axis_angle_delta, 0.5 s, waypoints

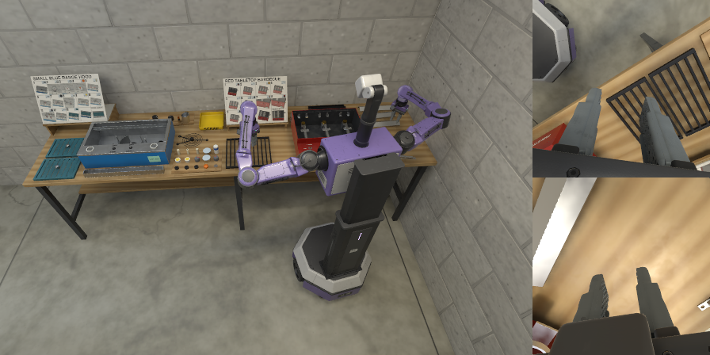R 499 -538 132, 0 0 -100, -82 -57 0, 31. L 341 460 316, 0 0 -100, 82 57 0, 40. Base. Camera -873 691 1445, 63 -16 -76, -26 -97 0

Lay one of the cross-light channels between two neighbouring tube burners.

right position: -6.8 -13.7 -5.1; rotation: 0.00 0.00 1.00 23.1
left position: 0.0 0.0 0.0; rotation: 0.68 0.51 0.52 0.1
